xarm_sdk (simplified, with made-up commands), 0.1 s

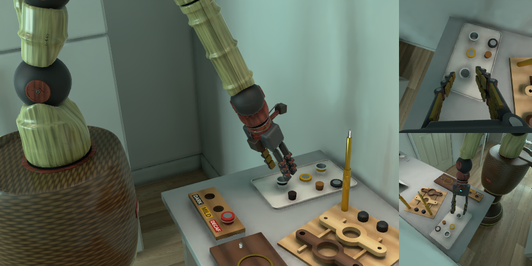R 603 93 839, 34 27 -90, 61 -79 -1, 56. Camera 366 -1098 1584, 2 89 -46, 100 -6 -8
arm.set_servo_cartesian([602.5, 92.9, 838.5, -179.4, -25.5, 37.1])
arm.set_gripper_position(360)

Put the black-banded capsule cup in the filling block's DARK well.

arm.set_servo_cartesian([605.4, 92.9, 836.5, -179.6, -25.7, 37.1])
